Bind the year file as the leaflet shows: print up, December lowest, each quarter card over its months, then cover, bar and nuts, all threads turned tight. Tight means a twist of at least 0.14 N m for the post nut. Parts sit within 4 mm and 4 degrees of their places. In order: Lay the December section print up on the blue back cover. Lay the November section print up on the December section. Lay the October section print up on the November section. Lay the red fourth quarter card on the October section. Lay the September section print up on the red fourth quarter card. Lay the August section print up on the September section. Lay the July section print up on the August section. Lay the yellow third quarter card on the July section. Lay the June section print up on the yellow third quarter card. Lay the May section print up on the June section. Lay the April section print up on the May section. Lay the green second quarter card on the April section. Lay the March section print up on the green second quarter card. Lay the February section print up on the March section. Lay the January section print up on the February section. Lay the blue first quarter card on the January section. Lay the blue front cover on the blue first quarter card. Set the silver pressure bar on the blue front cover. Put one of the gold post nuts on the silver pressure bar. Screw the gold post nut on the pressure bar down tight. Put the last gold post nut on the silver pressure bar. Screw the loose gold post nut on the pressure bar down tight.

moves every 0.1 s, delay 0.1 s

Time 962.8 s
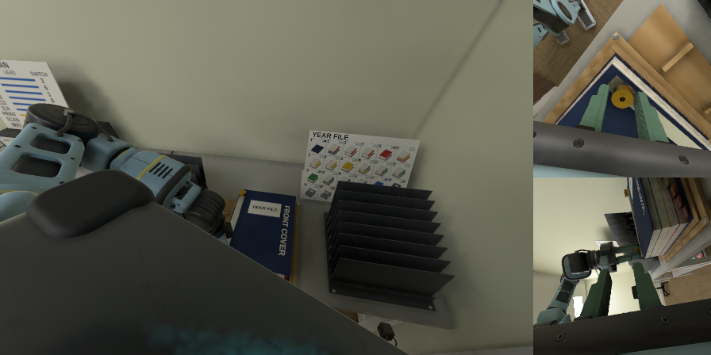C545 R528632272432502573503600500029e568620155 L464646310500600500445500584033e400552324 E530545

L500500500499441500500
L500500500499441500500e495505496
L500500500499440500500
L501500500499440500500
L500501500499440500500
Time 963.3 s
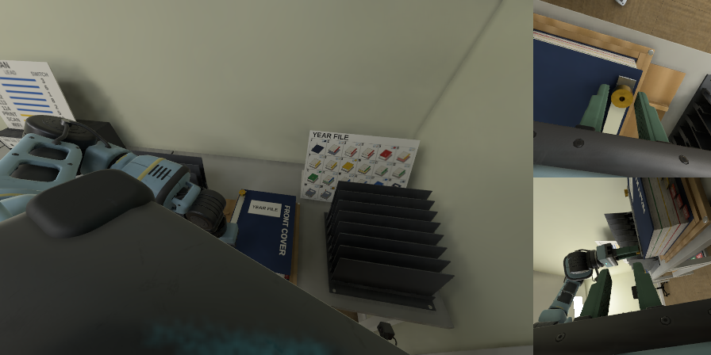C545 R528633272432502573503600500029e568620155 L465646311500600500401500487033e397556322 E530545

L500500500499440500500e498504498
L500499500499440500500
L501499500499441500500
L500500500499441500500
L500500500499441500500e499504498
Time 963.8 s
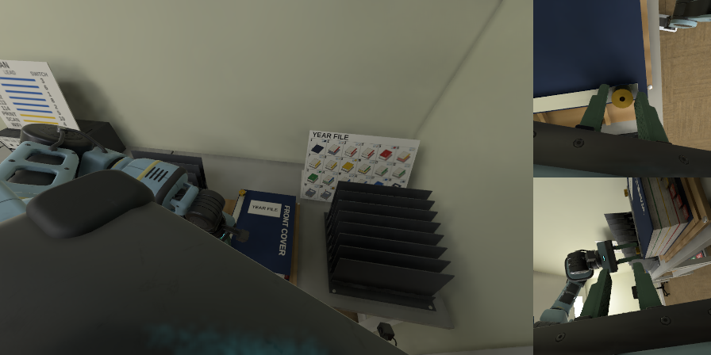C545 R528632272432502573503600500029e568620155 L464645310500600500469500405033e395559320 E530545

L500500500499440500500
L501500500498440500500
L500500500498440500500
L500500500499440500500e499502499
L500500500499441500500
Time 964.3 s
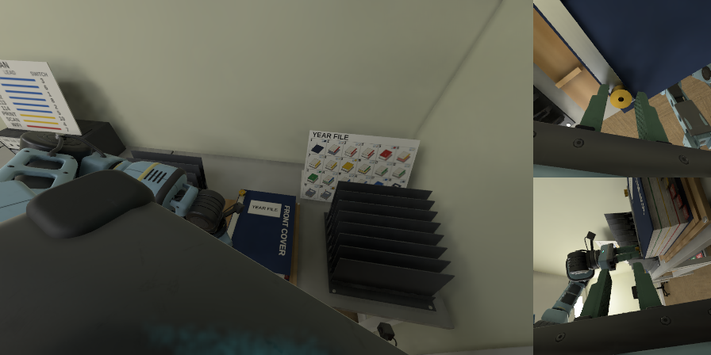C545 R528632272432502573503600500029e568620155 L464645310500600500572500430033e394561318 E530545

L500500500499441500500
L500500500498440500500
L500500500498440500500
L500500500499440500500e499502499
L500500500499443500467
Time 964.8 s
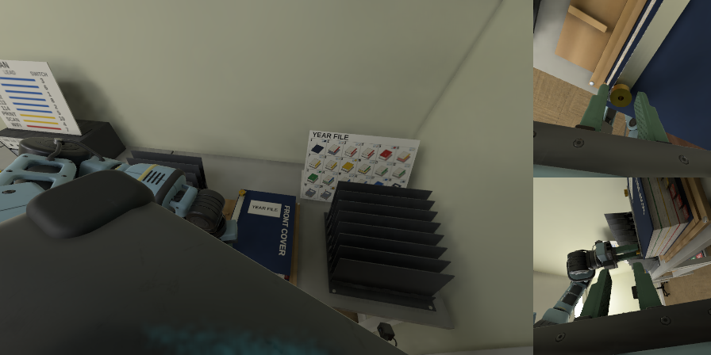C545 R528632272432502573503600500029e568620155 L464645310500600500594500535033e393563317 E530545

L501500500499463500500
L500500500500486500500
L500500500
hold
hold
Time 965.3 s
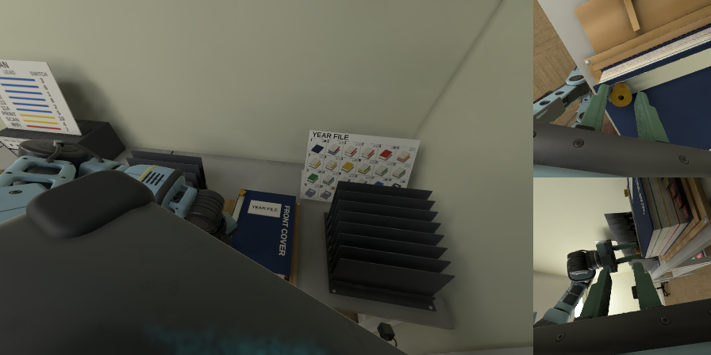C545 R528632272432502573503600500029e568620155 L464645310500600500570500572033e393564317 E530545

hold
hold
L501500500500503500500
L501500500500522500500
L501500500501545500500
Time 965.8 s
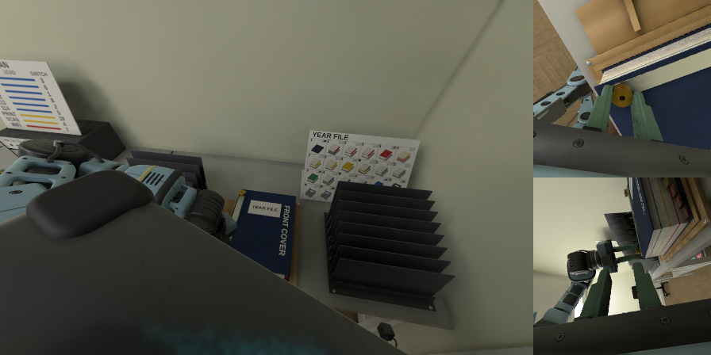C545 R528632272432502573503600500029e568620155 L464645310500600500574500567024e393564317 E530545

L501500500501558500500e503494504
L501500500501561499500
L501500501501560499500
L501500501501560499500
L501500501502560499500
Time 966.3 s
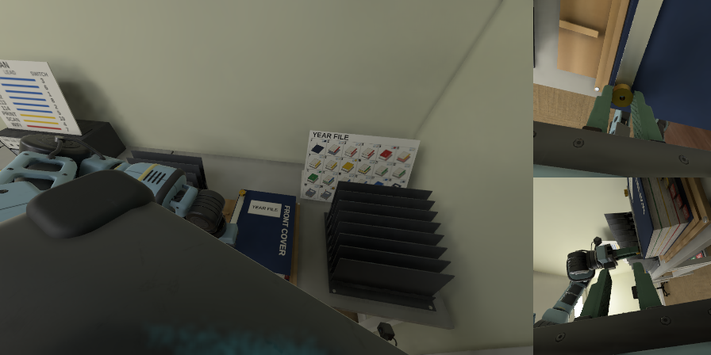C545 R528632272432502573503600500029e568620155 L464645310500600499595500469024e394562318 E530545

L501500500502561499500e503494504
L502500500501560500500
L502500500501561500500
L501500500501561499500
L501500500501560499500
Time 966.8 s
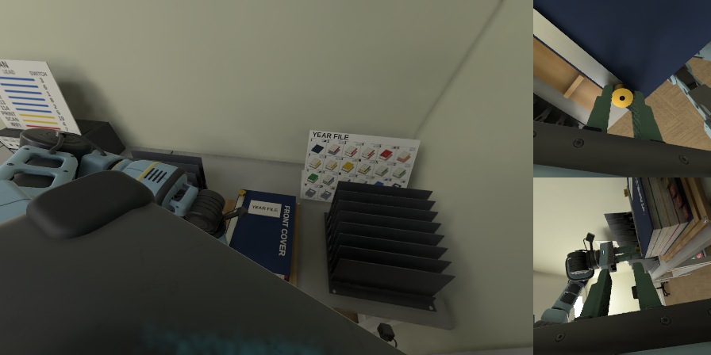C545 R528632271432502573503600500029e568619155 L464645310500600500512500401024e395559319 E530545

L501500500501560499500e504494503
L501500500502560499500
L501500500502560499500
L501500499501560500500
L501500499501560500500e506493505
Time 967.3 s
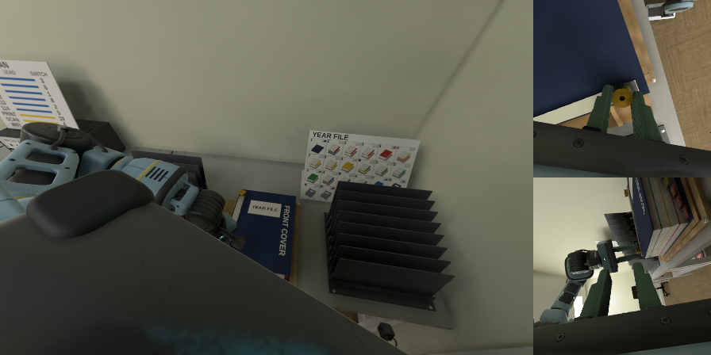C545 R528632272432502573503600500029e568620155 L464646310500600500416500446024e397557321 E530545

L500500499501560499500
L500500499501560499500
L500500499501559500500
L500500499501559500500e506492505
L500500499501560500500
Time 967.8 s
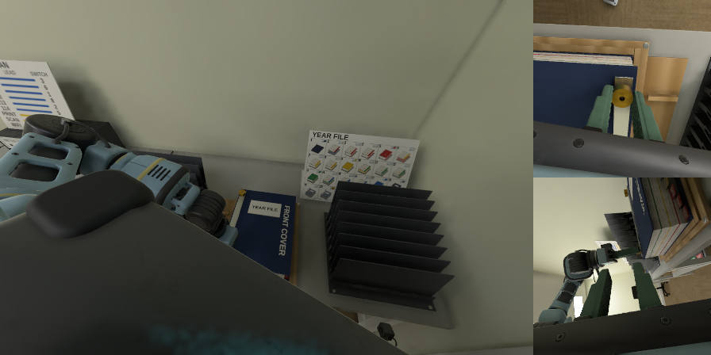C545 R528632272432502573503600500029e568620155 L464646310500600500415499552024e399553323 E530545

L500500500500560500500
L500500500500557500500
L500500500501537500500
L500500500500514500500
hold
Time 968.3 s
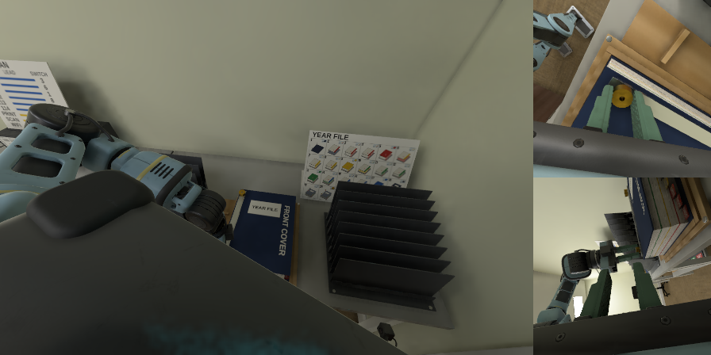C545 R528632272432502573503600500029e568620155 L464646310500600500487500599023e401550324 E530545

hold
L500500499500500500510
hold
hold
hold
